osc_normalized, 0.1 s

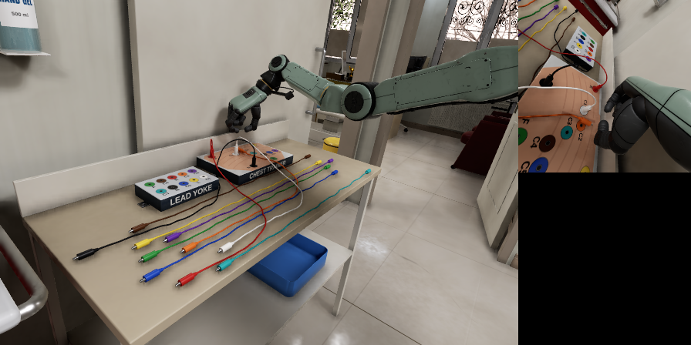R 821 210 107, 21 -1 -98, 4 100 0, 10, tips 22 35 128, 24 76 130, 8 52 89, -13 48 80. Base. Camera -114 749 424, 76 -52 -40, -53 -85 9

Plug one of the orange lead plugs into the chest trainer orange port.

[-0.003, 0.001, -0.035, 0.002, 0.007, 0.007, 0.83, 0.000, 0.006, -0.002, 0.000, 0.000, 0.000, 0.000, 0.000, -0.006, 0.000, 0.000, 0.000, 0.000, 0.000, 0.000]
